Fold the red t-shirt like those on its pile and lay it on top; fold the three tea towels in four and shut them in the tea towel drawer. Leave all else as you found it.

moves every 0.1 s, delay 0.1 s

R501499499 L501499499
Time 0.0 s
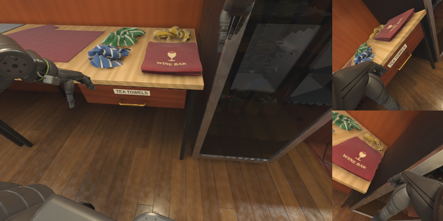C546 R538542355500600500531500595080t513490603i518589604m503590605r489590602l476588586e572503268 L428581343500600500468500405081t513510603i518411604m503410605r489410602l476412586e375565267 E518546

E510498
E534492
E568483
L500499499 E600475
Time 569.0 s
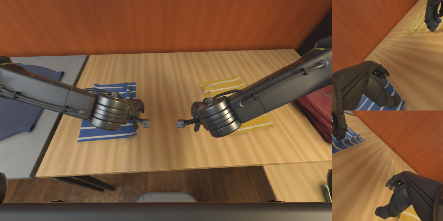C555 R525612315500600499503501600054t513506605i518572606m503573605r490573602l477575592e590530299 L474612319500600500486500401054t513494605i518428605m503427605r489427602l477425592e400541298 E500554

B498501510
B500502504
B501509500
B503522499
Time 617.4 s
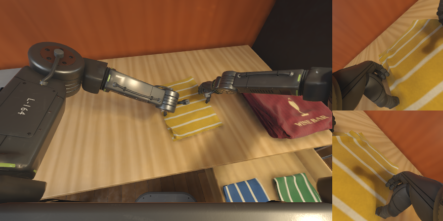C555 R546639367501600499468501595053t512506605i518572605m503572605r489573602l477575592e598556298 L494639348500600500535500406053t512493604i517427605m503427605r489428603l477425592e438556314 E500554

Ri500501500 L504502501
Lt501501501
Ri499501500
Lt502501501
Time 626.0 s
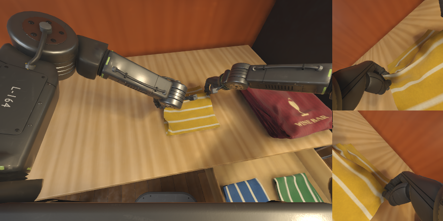C555 R548626361501600499468501595000t517541601i519551607m507545605r489540603l477541592e605550291 L498626342499600499535499406000t515454600i519445607m504462600r490458602l477457592e442543313 E500554

R499491499 L499492499
R499487499 L499488499
R499483499 L499483499e501485497
R499479499 L499479500e504477495
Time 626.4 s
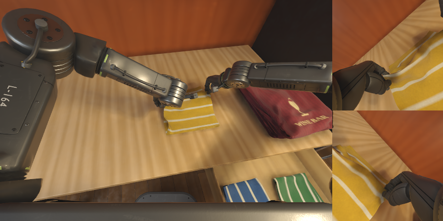C555 R548623360501600499468501595000t517541601i519551607m507545605r489540603l477541592e605549291 L498623342499600499534499406000t515454600i519445607m504462600r490458602l477457592e441541312 E500554

R500474499r500499500 L499474500e503472493
R499470499 L499470499
R499466499 L499467499
R498464498 L499464499e497474491
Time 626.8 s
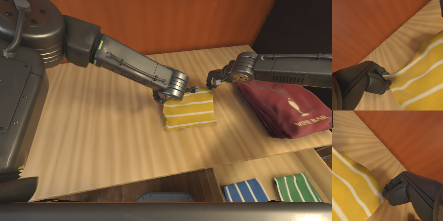C555 R548615361500600500468501595000t517541601i519551607m507545605r489539603l477541592e606545289 L498615343499600499535499406000t515454600i519445607m504462600r490458602l477457592e442534311 E500554

R499463498 L499464499e500469488
R499463499 L499463499e499470487
R499464498500501500500 L498465498e496475488
R497466496 L496466498e491480490
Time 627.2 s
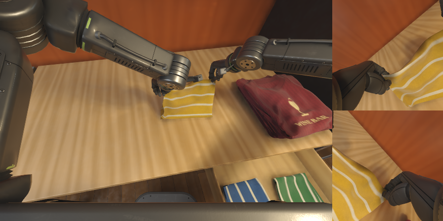C555 R548604360500600500468501595000t517541601i519551607m507545605r489539603l477541592e607540287 L498604342499600499535499406000t515454600i519445607m504462600r490458602l477457592e441524307 E500554

R494469492500502500500 L493469496500502500500e487483490
R491471488500503500500 L489471494500504500500e483483489
R489473484500504500500 L486474492500505500500e482480486
R487476481500504500500 L484475491500506499500e482476482
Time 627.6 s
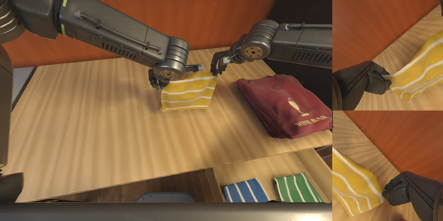C555 R546594358500600500471500596000t517541601i519551607m507545605r489539603l477541592e607536285 L496594341499600499532499405000t515454600i519445607m504462600r490458602l477457592e437518304 E500554

R485479479500505500500 L482479489500507499500e480479482
R484482477500505500500 L481482488500508500500
R483485476500505500500 L479486488500508500500
R482488475500506500500e495487499 L479489488500508500500
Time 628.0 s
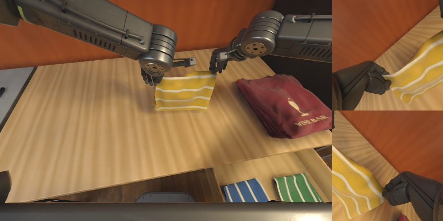C555 R542588352500600500476500597000t517541601i519551607m507545605r489539603l477541592e607533284 L490588339500600499525499403000t514454600i519445607m504462600r490458602l477457592e431511298 E500554

R481492474500506500500 L478493488500508500500
R481496473500506500500 L478495488500508500500
R481498473500506500500t502531477 L479498487500509500500
R481499473500506500500 L479499487500509500500
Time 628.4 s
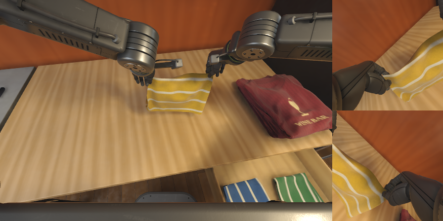C555 R536585344500600500483500598000t517541601i519551607m507545605r489539603l477541592e606529283 L484585335500600499516499401000t514454599i519445607m504462600r490458602l477457592e422510294 E500554

R481499474500506500500 L480499487500508500500e469508490
R482499474500506500500 L480499488500508500500e470509490
R482499476500506500500 L481499489500508500500e472508489
R483500478500505500500 L483500489500507500500i497532486e475506488
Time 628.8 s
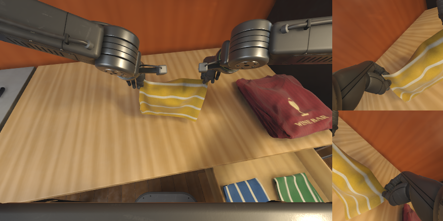C555 R531585336500600500489500599000t517541601i519551607m507545605r489539603l477541592e603527285 L477585331500600500507500400000t514454599i519445607m504462600r490458602l477457592e412512290 E500554

R486500480500504500500 L485500490500506500500e479505489
R489500483500504500500 L488500492500505500500e483505491
R491499486e490490504 L491499493500504499500e486504492
R493499489499502500500e489489502 L493499495500503500500i497532485
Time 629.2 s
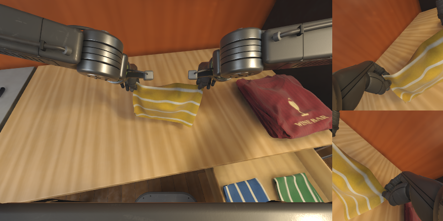C555 R526585330500600500494500600000t517541601i519551607m507545605r489539603l477541592e600524287 L473586329500600500500500400000t514455600i519445607m504463600r490458602l477457592e405513287 E500554

R494499492499502500500e490487500 L494499496500503500500
R495500494e491489500 L496500497
R497499496e494492500 L497500497
hold
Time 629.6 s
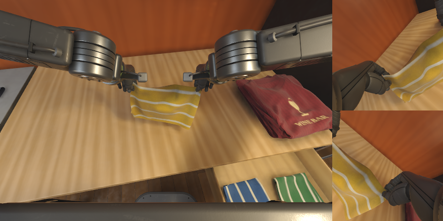C555 R524585328500600500496500600000t517541601i519551607m507545605r489539603l477541592e597520288 L471585328500600500497500400000t514455600i519445607m504463600r490458602l477457592e402514285 E500554

hold
R500499498
L500499499
hold
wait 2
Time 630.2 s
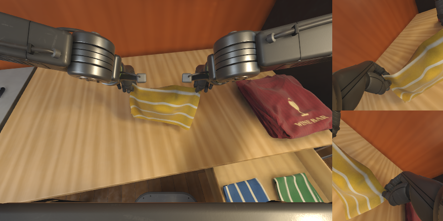C555 R524585327500600500496500600000t517541601i519551607m507545605r489539603l477541592e596519287 L471586327500600499497499400000t514455600i519445607m504463600r490458602l477457592e401514285 E500554

hold
R501500499
L501500499
hold
R500500499501500500500
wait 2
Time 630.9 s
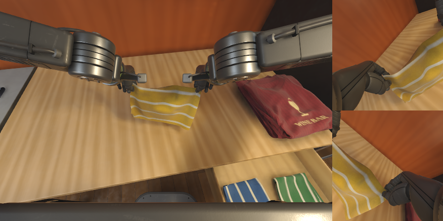C555 R524586327500600500496500600000t517541601i519551607m507545605r489539603l477541592e596519287 L471586327500600499497499400000t514455600i519445607m504463600r490458602l477457592e402514285 E500554

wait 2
B500500499
B499501494
B498503487
B496505479
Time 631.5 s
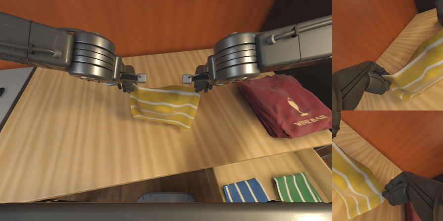C555 R524586327500600500496500600000t517541601i519551607m507545605r489539603l477541592e596519287 L471586327500600499497499400000t514455600i519445607m504463600r490458602l477457592e402514285 E500554

B494506472
B493508464
B492510457
L500499499 B491511451
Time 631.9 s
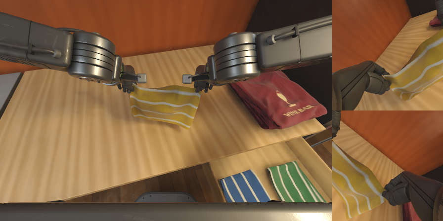C555 R524586327500600500496500600000t517541601i519551607m507545605r489539603l477541592e596519287 L471586327500600499497500400000t514454600i519445607m504463600r490458602l477457592e402514285 E500554

B491512445
B490513439
B488515434
Ri497469484 B487516429
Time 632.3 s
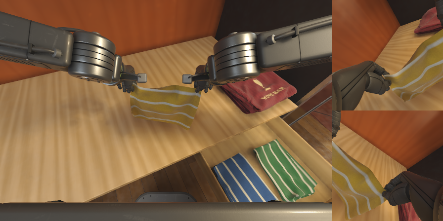C555 R524586327500600500496500600000t517541601i519551607m507545605r489539603l477541592e596519287 L471586327500600499497499400000t514454600i519445607m504463600r490458602l477457592e402514285 E500554

Rt502531477 B487517425
B487517423
B487518421
B486518418
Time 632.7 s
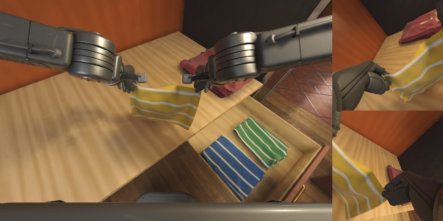C555 R524586327500600500496500600000t517541601i519551607m507545605r489539603l477541592e596519288 L471585327500600500497500400000t514454600i519445607m504463600r490458602l477457592e402514285 E500554

B486519417
B486519417
B486519418
B486518419
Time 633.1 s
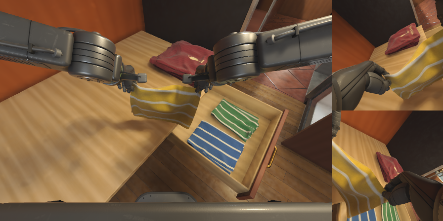C555 R524586327500600500496500600000t517541601i519551607m507545605r489539603l477541592e596519288 L471586327500600499497499400000t514454600i519445607m504463600r490458602l477457592e401514285 E500554

B486518421
B487517423
B487516426
R500499499 B488515431
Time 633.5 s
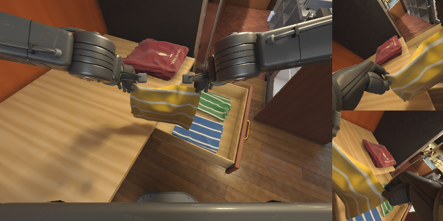C555 R524586327500600500496500600000t518541601i519551607m507545605r489539603l477541592e596519288 L471586328500600499497499400000t514454600i519445607m504463600r490458602l477457592e402514285 E500554

B489515436
Lt505474480 B490513441
B490512446
B491510453
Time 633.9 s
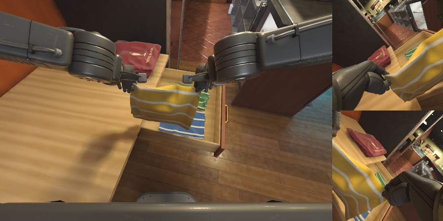C555 R524586327500600500496500600000t518541601i519551607m507545605r489539603l477541592e596519288 L471586328500600499497499400000t514454600i519445607m504463600r490458602l477457592e402514285 E500554

B493509459
B494507466
B495506474
B497504482
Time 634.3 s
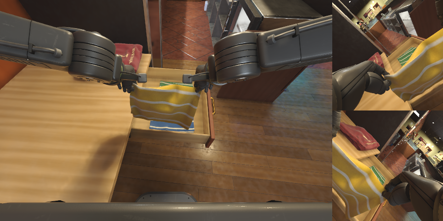C555 R524586327500600500496500600000t518541601i519551607m507545605r489539603l477541592e596519288 L471586328500600500497500400000t514454600i519445607m504463600r490458602l477457592e402514285 E500554

B498502489
hold
hold
hold
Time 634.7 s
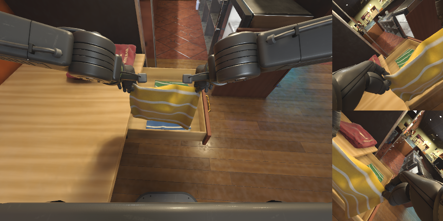C555 R524586327500600500496500600000t518541601i519551607m507545605r489539603l477541592e597519287 L471586328500600499497499400000t514454600i519445607m504463600r490458602l477457592e402514285 E500554

hold
hold
hold
hold
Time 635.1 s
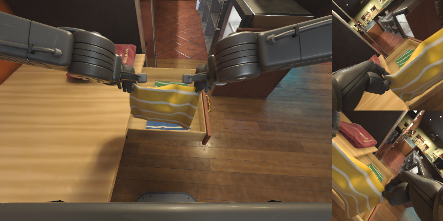C555 R524586327500600500496500600000t518541601i519551607m507545605r489539603l477541592e596519287 L471586327500600499497499400000t514454600i519445607m504463600r490458602l477457592e402514285 E500554

hold
R500501498 L500501498
R501502496499500500500 L500502497499500500500
R501506494498500499500 L501506495498501500500
R502509491497500499500 L502509493497501500500
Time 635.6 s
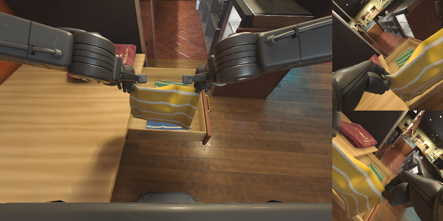C555 R524586327500600500496500600000t518541601i519551607m507545605r489539603l477541592e596519287 L471586327500600499497499400000t514454600i519445607m504463600r490458602l477457592e402514285 E500554

R503513488496501499500 L503513491496502500500
R504517485495501499500 L503517489495502500500
R504521483493501498500 L504521487494502501500
R504525481492501498500 L504525486493503501500
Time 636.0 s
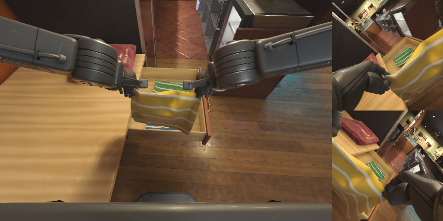C555 R525590324501600496497504600000t518541601i519551607m507545605r489539603l477541592e597521288 L472590325500600495495495400000t514454600i519445607m504463600r490458602l477457592e402516286 E500554

R504527481491501497500 L504527486492503501500
R503529482491501497500e494509510 L503529487492503500500e506511513
R502530484492500497500e492509512 L502530488492503500500
R500531486493500497500 L501530488493502500500
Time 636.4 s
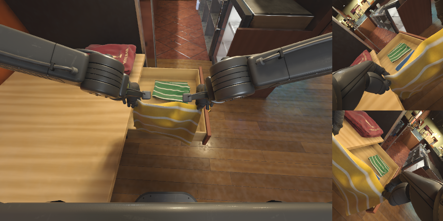C555 R527598318504599487498513599000t518541601i519551607m507545605r489539603l477541592e596524291 L473598321499599487492487401000t514454600i519445607m504463600r490458602l477457592e404519290 E500554

R499531488495499497500 L500531489e502522514
R499532489497498497500 L500532489497501500500e499530515
R499533490498497496500 L499533489e499530514
R499533490499496496500 L499533490498500500500e500528513
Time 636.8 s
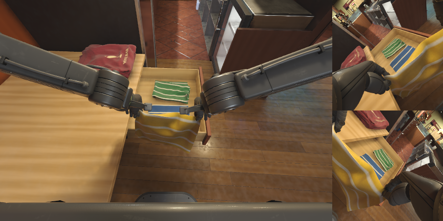C555 R527608314507598481498520598000t518541601i519551607m507545605r489539603l477541592e593527295 L473608317498598481491481402000t514454600i519445607m504463600r490458602l477457592e405525295 E500554

R499533491499496496500 L499533491e504525513
R499532492499496496500 L500533492e505525513
R499532494499496496500 L500532494499500500500e502529511
R499531496499496496500 L500530496e498534508
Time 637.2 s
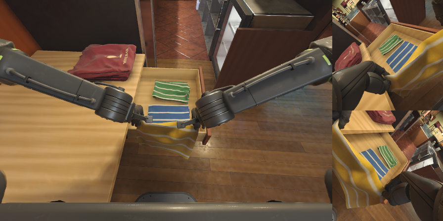C555 R527619311513597480494521598000t518541601i519551607m507545605r489539603l477541592e588533301 L473619314498598479491479403000t514454600i519445607m504463600r490458602l477457592e406533299 E500554

R499529499500496496500 L500528500499500500500
R500526503500496496500 L500526503
R500523506501497497500 L501523507
R501519509501497497500 L501520509e501520504
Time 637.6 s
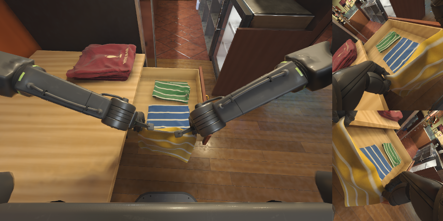C555 R527628311518596480491522597000t518541601i519551607m507545605r489539603l477541592e584539305 L473628314498598478491478403000t514454600i519445607m504463600r490458602l477457592e406543301 E500554

R501516509 L501516510e498520502
R500512509500498498500 L500512509e496519500
R500508507 L500508507
R500505504500499499500 L500505504
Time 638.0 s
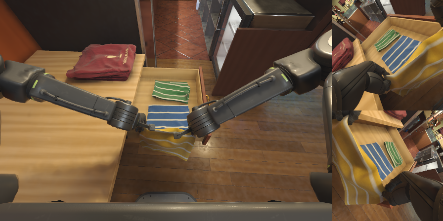C555 R527634314521596481489522597000t518541601i519551607m507545605r489539603l477541592e582543306 L473634317498598478491478403000t514454600i519445607m504463600r490458602l477457592e406549302 E500554

R500503502
hold
hold
hold
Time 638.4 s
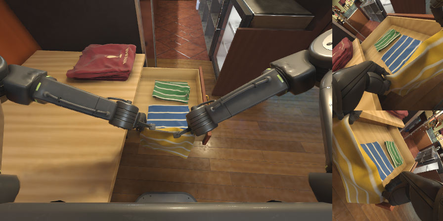C555 R527636315522596481488522597000t518541601i519551607m507545605r489539603l477541592e581544307 L473636319498598478491478403000t514454599i519445607m504463600r490458602l477457592e406551302 E500554

hold
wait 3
R500500500 L500501500
R501501501 L500502501
R501503504 L501504503500501500500
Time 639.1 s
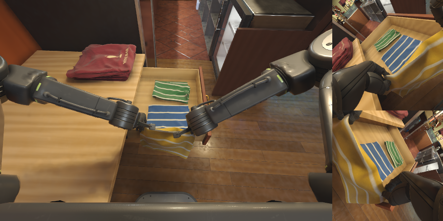C555 R527636316522596481488522597000t518541601i519551607m507545605r489539603l477541592e581544307 L473636319498598478491478403000t514454599i519445607m504463600r490458602l477457592e406551302 E500554

R501505506 L501505505500502500500
R501508510e496503502 L501508508
R501510513e497506502 L501510511500502500500
R501512516e499511502 L502512514500503500500
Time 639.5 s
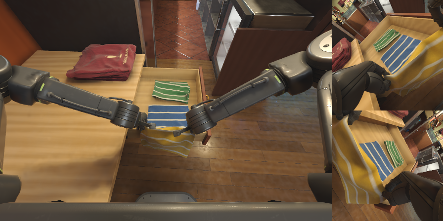C555 R527638318522596481488522597000t518541601i519551607m507545605r489539603l477541592e581544307 L473638321497598478489478403000t514454599i519445607m504463600r490458602l477457592e406552303 E500554

R502512519e505517500 L502512517500503500500
R502512522500500500500e505517500 L502512520500503500500
R503511525e506518499 L503511523499502500500
R502509527499500501500e507519498 L502509525
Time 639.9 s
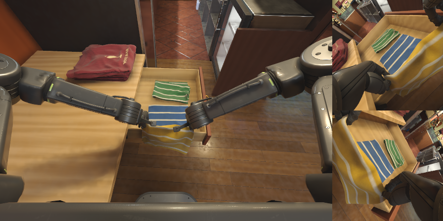C555 R527642324522595480488523597000t518541601i519551607m507545605r489539603l477541592e581549307 L474643326497597478486477404000t514454599i519445607m504463600r490458602l477457592e408554304 E500554

R502508528e507516498 L502507526499501500500e507507505
R502507529499500502500e506516499 L502506527499500500500e505512503
R502506529499500501500e504517498 L502506527499500500500e506512503
R502507529498500502500 L501508527499500500500
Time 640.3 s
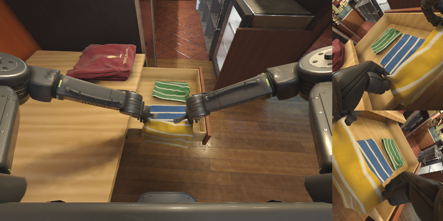C555 R528645334521595479488524596000t518541601i519551607m507545605r489539603l477541592e583554307 L475645335496597476485476404000t514454599i519445607m504463600r490458602l477457592e411556305 E500554

R502508529 L501508527499500500500
R503510530499501502500 L502510526
R502511529499501502500 L502511527
R502513529 L502513527500500500500
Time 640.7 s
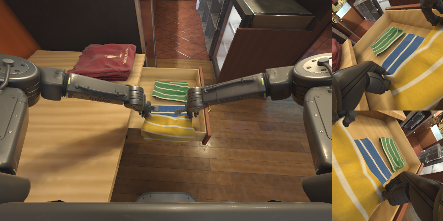C555 R529648343520595476488526596000t518541601i519551607m507545605r489539603l477541592e583558307 L475648344496597474486474405000t514454599i519445607m504463600r490458602l477457592e414559307 E500554

R502513529500501502500 L502514526
R502514529500501502500 L501514526499500500500
R502514529500501503500 L501515526
R502515529499501503500e483513505 L501515527
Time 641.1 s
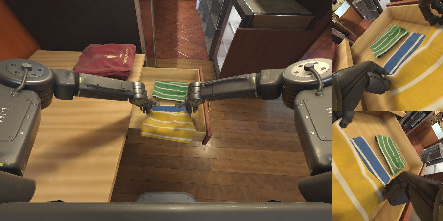C555 R529652353517595475488527596000t518541601i519551607m507545605r489539603l477541592e580562308 L476652352496596473486473405000t514454599i519445607m504463599r490458602l477457592e418562308 E500554

R502515529 L502515527
R502514528500501503500 L502514527
R502514528501502503500 L502514526e524516504
R502513526501502503500 L501513525
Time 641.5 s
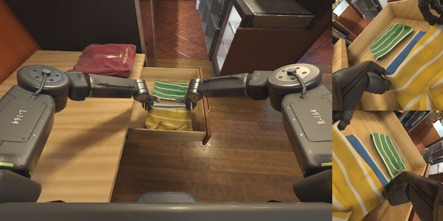C555 R530657362514595474488528595000t518541601i519551607m507545605r489539603l477541592e575566309 L476657361496596472485472405000t514454599i519445607m504463599r490458602l477457592e424567310 E500554

R502512524501502503500 L502512523
R502511521 L501511520
R501510518500501502500 L501510517
R501508515 L501508514
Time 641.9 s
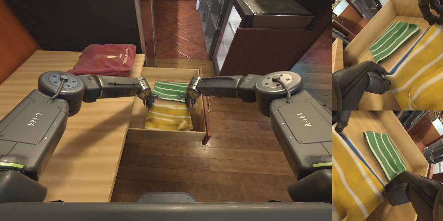C555 R530661370511596474489528596000t518541601i519551607m507545605r489539603l477541592e570572309 L477662369496596472485472405000t514454599i519445607m504463599r490458602l477457592e431572310 E500554

R501506511500501501500 L501506511
R501503508 L500504507
R500502504 L500502504
R500501502 L500500502
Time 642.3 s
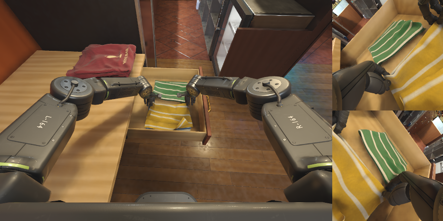C555 R530664374509596473490528596000t518541601i519551607m507545605r489539603l477541592e566576309 L477664373496596473485472405000t514454599i519445607m504463599r490458602l477457592e436576310 E500554

hold
hold
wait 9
R500497498 L500498498
R500495498 L500496498
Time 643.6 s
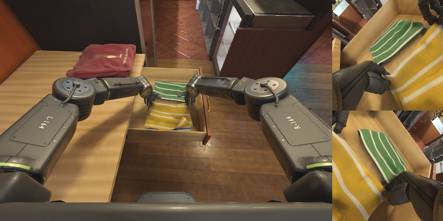C555 R530664374509596473490528596000t518541601i519551607m507545605r489539603l477541592e565577309 L477664373496596473485473405000t514454599i519445607m504463599r490458602l477457592e437577310 E500554

R500492497501501501500 L499492497501500500500
R500488495502501501500 L499488496502500500500
R500484492503501501500 L499483493
R500481489 L500481490502500500500
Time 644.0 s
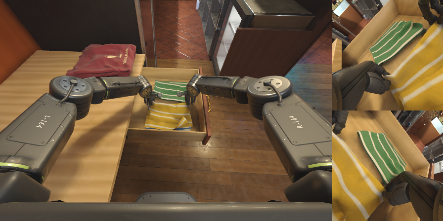C555 R530662374509596474490527596000t518541601i519551607m507545605r489539603l477541592e567575309 L477662373496596474486473405000t514454599i519445607m504463599r490458602l477457592e435575310 E500554

R500480487503501500500e515480500 L499479488503500500500e485479502
R499479485503501500500 L499479487503500499500
R499479484504501501500 L498479485504500499500
R499479483504501501500 L499479483504500499500
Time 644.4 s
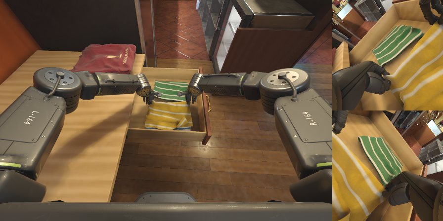C555 R530656371508597478491523597000t518541601i519551607m507545605r489539603l477541592e572569309 L477656370496597477486477404000t514454599i519445607m504463599r490458602l477457592e430569311 E500554

R499480480504501501500 L499480480504500499500
R499481477505501501500 L499480478505500499500
R499481475506500501500 L498480475505500499500
R499482473506500500500 L498481473506500499500e480485494
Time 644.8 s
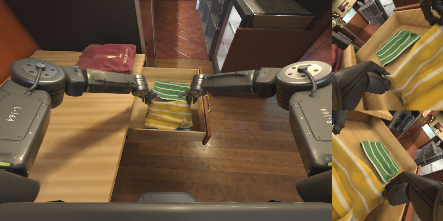C555 R530650365507598482492518598000t518541601i519551607m507545605r489539603l477541592e579563308 L476650365497598482485482403000t514454599i519445607m504463599r490458602l477457592e423563310 E500554

R499483474505500500500 L498483474505500499500
R499486475504500500500 L499486476505500499500
R499489480503500501500 L499490481
R499492486 L499493486502500500500
